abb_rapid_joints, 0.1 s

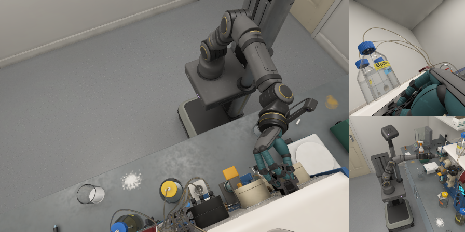R joints -95 21 -17 72 73 -32 3, 232 602 1289, 11 99 -2, 94 -10 34, 5, tips 13 23 103, 17 34 98, 0 46 109. Torso joints 465. Camera 420 582 1719, -8 -41 -91, -93 36 -8
MoveAbsJ [-94.6,20.6,-16.7,71.8,73.4,-32.4,3.3], vmax, fine, tool0;
g_MoveTo 5.2;
Set_thumb [13.3,22.5,103.5];
Set_index [17.2,34.4,98.4];
Set_middle [0.4,46.4,108.7];
Set_torso [464.9];

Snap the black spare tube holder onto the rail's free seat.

MoveAbsJ [-94.1,23.6,-16.8,68.5,73.8,-32.5,2.0], vmax, fine, tool0;
g_MoveTo 0.0;
Set_thumb [15.2,47.4,94.6];
Set_index [17.2,34.3,98.8];
Set_middle [5.1,28.4,99.2];
